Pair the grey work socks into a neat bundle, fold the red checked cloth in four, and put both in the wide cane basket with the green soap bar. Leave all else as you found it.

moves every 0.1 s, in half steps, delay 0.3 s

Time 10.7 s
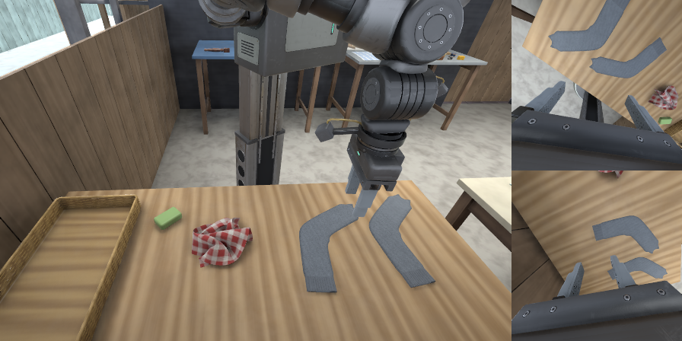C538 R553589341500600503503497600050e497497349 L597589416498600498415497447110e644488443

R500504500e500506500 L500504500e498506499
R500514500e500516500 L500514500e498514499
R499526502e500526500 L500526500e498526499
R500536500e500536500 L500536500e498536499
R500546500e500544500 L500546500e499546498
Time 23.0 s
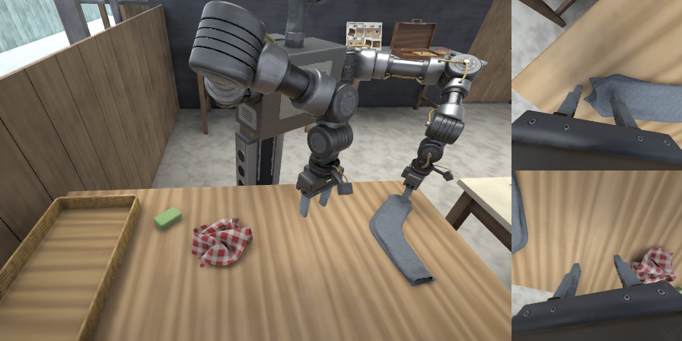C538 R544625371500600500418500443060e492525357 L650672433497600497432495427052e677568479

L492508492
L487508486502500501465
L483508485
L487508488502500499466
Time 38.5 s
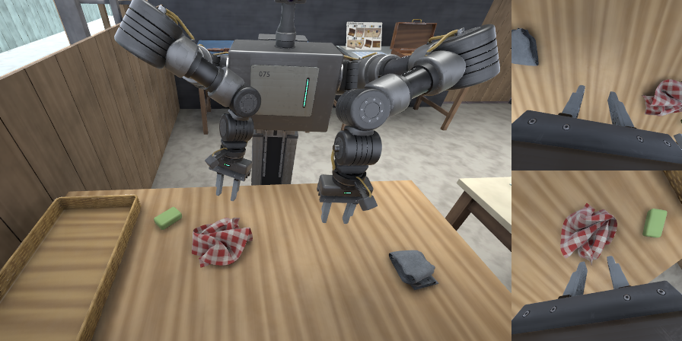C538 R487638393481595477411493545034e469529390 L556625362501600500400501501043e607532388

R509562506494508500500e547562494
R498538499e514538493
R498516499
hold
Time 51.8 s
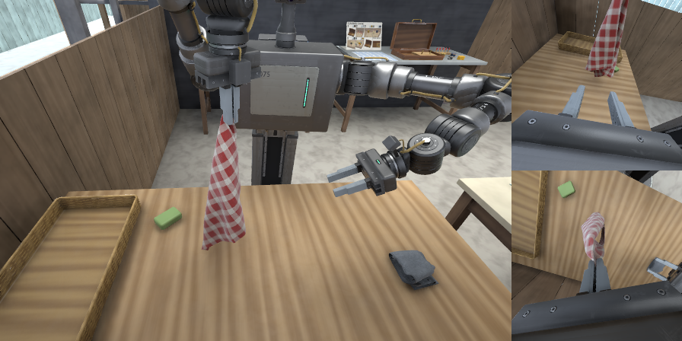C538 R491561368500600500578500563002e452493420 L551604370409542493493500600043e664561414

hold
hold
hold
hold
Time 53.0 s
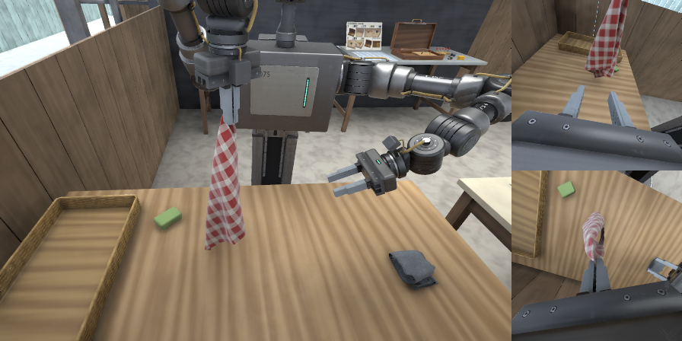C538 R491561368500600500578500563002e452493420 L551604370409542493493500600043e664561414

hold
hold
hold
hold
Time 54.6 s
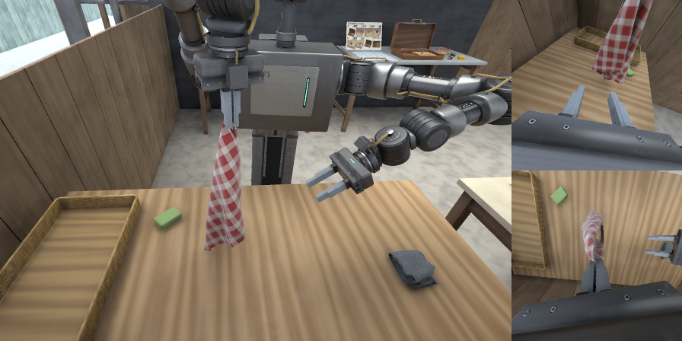C538 R492561362500600500594500534002e459494418 L535609369420551468463499593043e649558399

R503500472498544499500 L423526494492454508500
R503500480498534499500 L441518495492466508500
R501498488500526500500 L458512495492474506500e336452488
R503498495500516500500 L476506498495484505500e386466499
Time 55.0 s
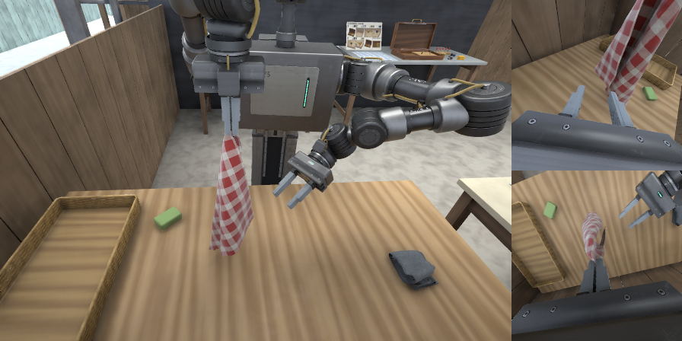C538 R493561355500600500600500496002e466497414 L517616367437548439431500572043e614555383

Le446484502
hold
hold
hold
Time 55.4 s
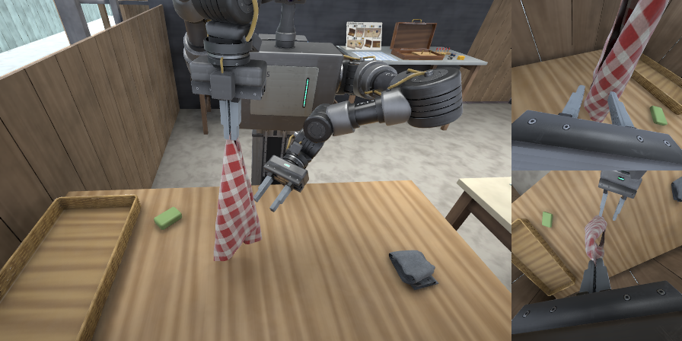C538 R493561353500600500598500481002e468499413 L510618366444542428421500561043e592549381

hold
hold
R498500501
L500500500
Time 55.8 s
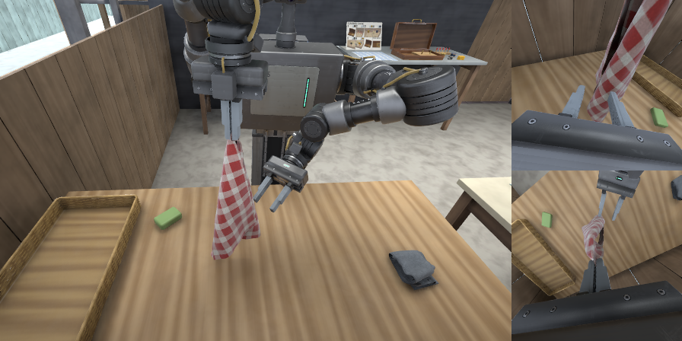C538 R494561353500600500598500481002e468499413 L510618366445542428421500561043e592549381

hold
hold
R500498500
hold
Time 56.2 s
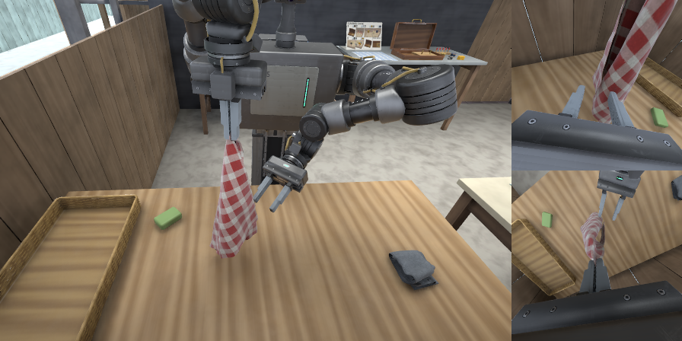C538 R494561353500600500598500481002e467499413 L510618366445542428421500561043e591549381

L499500502
hold
hold
hold
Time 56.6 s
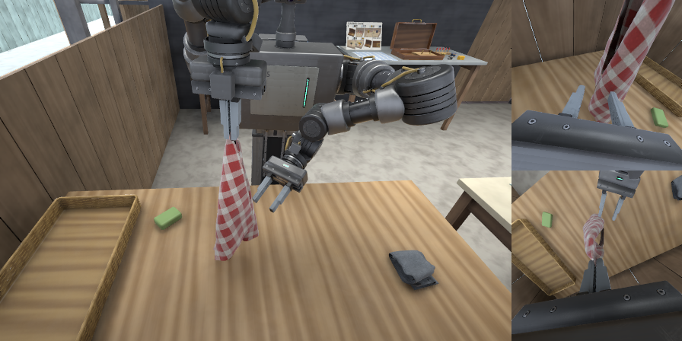C538 R493561353500600500598500481002e467499413 L510618366445542428421500561043e591549381

hold
R500500500
hold
hold
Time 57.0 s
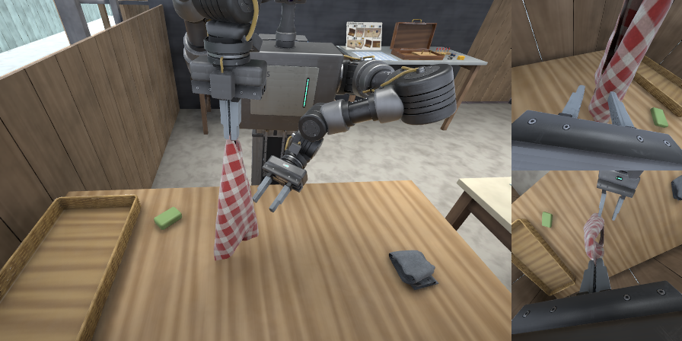C538 R493561353500600500598500481002e468499413 L510618366445542428421500561043e591549381

hold
hold
hold
hold
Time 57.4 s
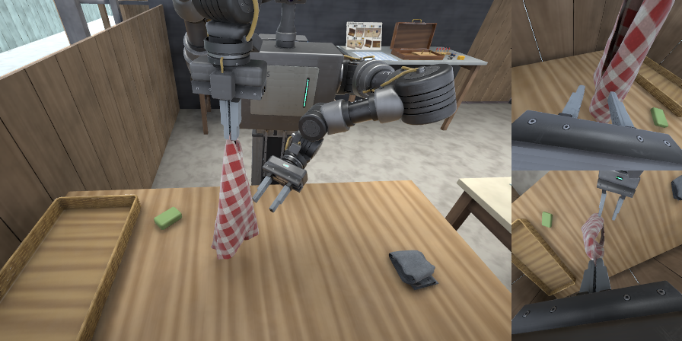C538 R493561353500600500598500481002e467499413 L510618366445542428421500561043e591549381

hold
hold
hold
hold
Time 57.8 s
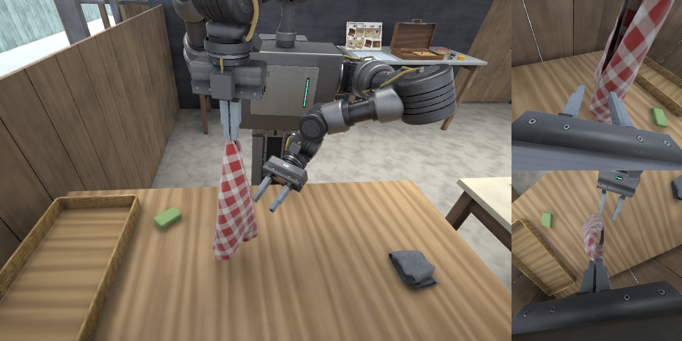C538 R493561353500600500598500481002e467499413 L510618366445542428421500561043e591549381

hold
hold
hold
hold
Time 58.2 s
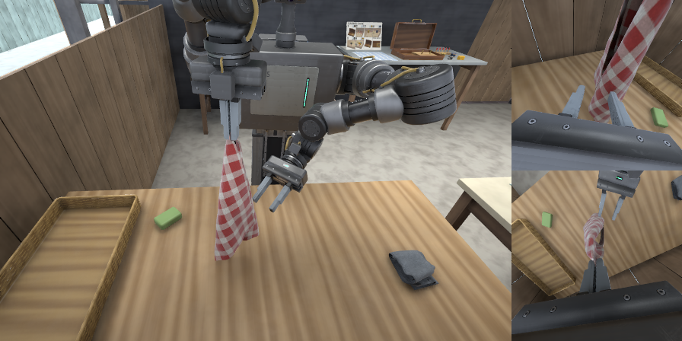C538 R493561353500600500598500481002e467499413 L510618366445542428421500561043e591549381

hold
hold
hold
hold
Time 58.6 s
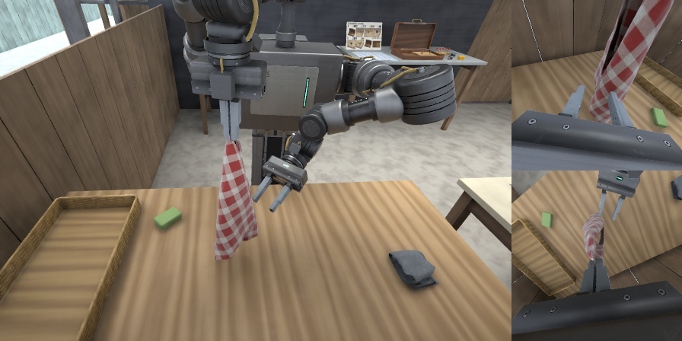C538 R493561353500600500598500481002e467499413 L510618366445542428421500561043e591549381

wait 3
L511520490500494500496
L522540481500488500491e487524495
L526554472500484500500
L521554468500484500500
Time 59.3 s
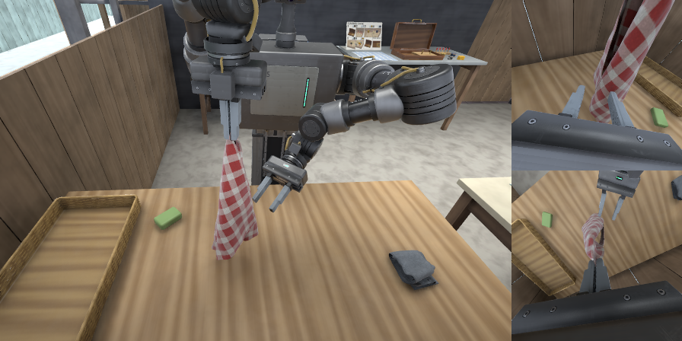C538 R493561353500600500598500481002e467499413 L510618366445542428420500561043e591550381

L507550465500488500500
L491542463
L476526473
L467516491
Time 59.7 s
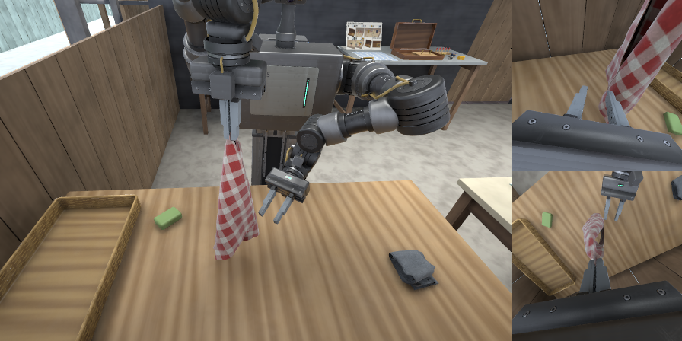C538 R493561353500600500598500481002e468499413 L514630360453542422414500551034e589557380

L464508509
L467504514
L478500513
hold
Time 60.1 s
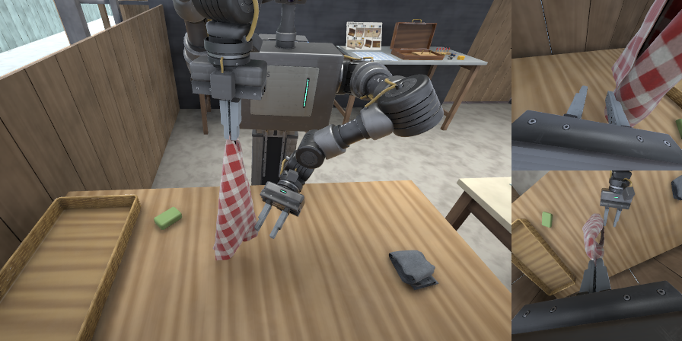C538 R493561353500600500598500481002e468499413 L509634357454542422414500551034e584558380

hold
hold
hold
hold
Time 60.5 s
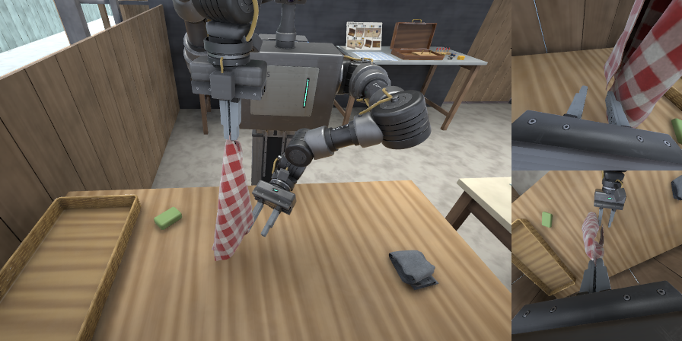C538 R493561353500600500598500481002e468499413 L506634358454542422414500551034e583563379

hold
L502498501
hold
hold
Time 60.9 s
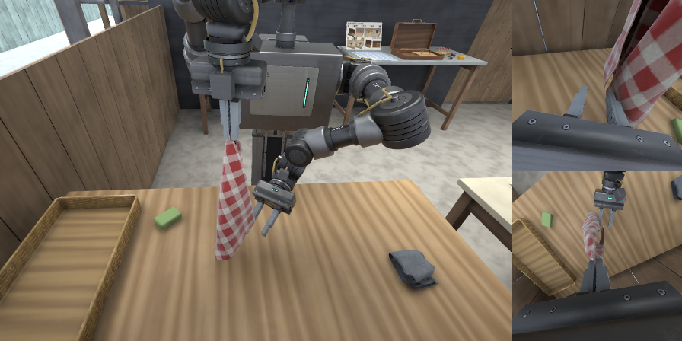C538 R493561353500600500598500481002e468499413 L506634358454542422414500551034e583562379

L500500500
hold
hold
hold
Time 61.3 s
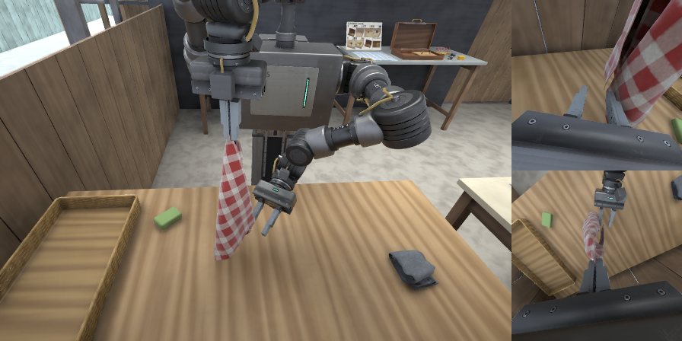C538 R493561353500600500598500481002e468499413 L506634358454542422414500551034e583562379

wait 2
L496484493
L494468484
L491456479
L490460483500500500482
L487472493
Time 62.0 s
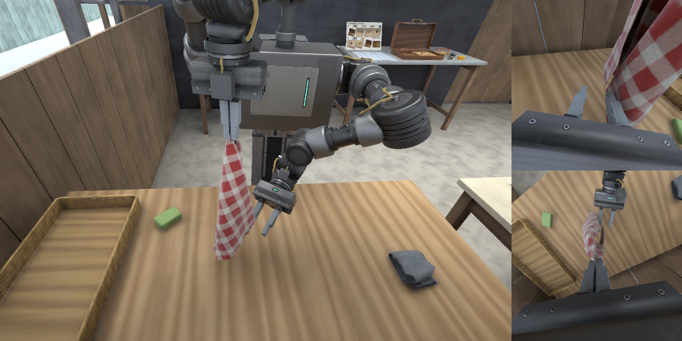C538 R493561353500600500598500481002e468499413 L506632357454542422414500551034e584561379

L487488501500500500466
L485498509
L485500509
L490500506
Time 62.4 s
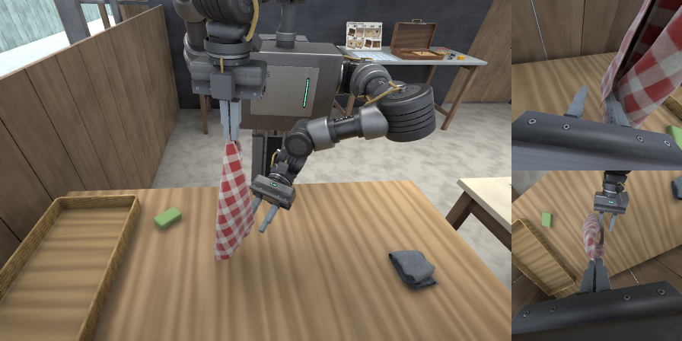C538 R493561353500600500598500481002e468499413 L503626355454542422414500551016e584558380

hold
hold
hold
hold
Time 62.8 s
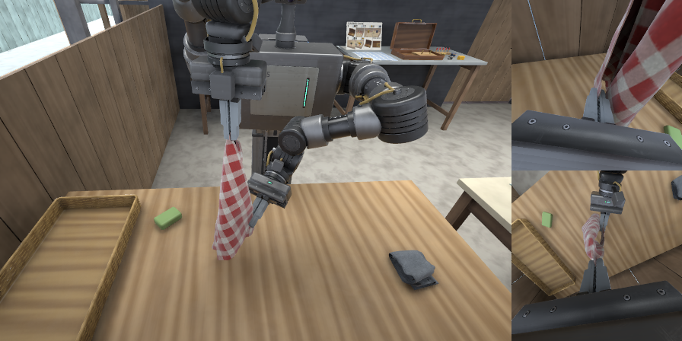C538 R493561353500600500598500481002e468499413 L501626356454542422414500551002e581560380

hold
hold
hold
hold
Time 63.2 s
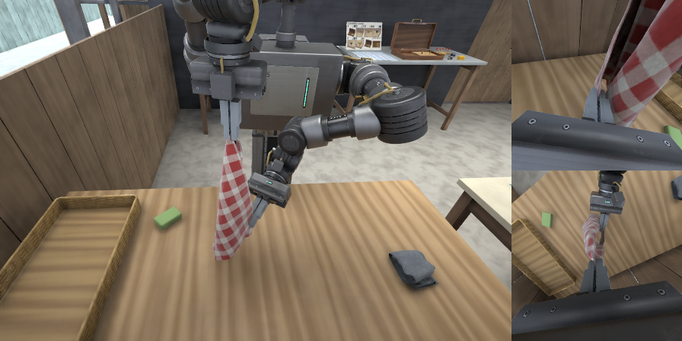C538 R493561353500600500598500481002e468499413 L501626356454542422414500551002e581560380

hold
hold
hold
hold
